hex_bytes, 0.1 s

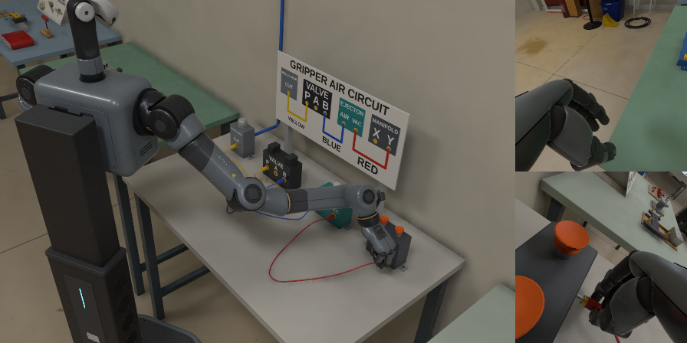R 381 1156 1168, -1 100 9, 57 8 -82, 7, tips 16 33 123, 24 57 125, 6 54 124, -14 42 57. L -586 1020 1822, 14 91 38, 99 -14 -5, 26, tips 17 -26 123, 25 -68 125, 6 -69 124, -13 -40 67. Base. Camera 2059, 0 58 82, 100 -1 0

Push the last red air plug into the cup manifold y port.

83C7FA7FF800800800FFF800800800800800800800800800800800800800800800800800800BAF8008008008008008008008008008008008007FF8007FC
